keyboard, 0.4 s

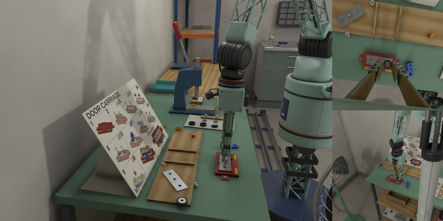R 219 481 859, 0 100 0, 19 0 98, 30. Base. Camera 1338, 0 36 93, 100 1 0

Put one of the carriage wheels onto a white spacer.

> f8 x9
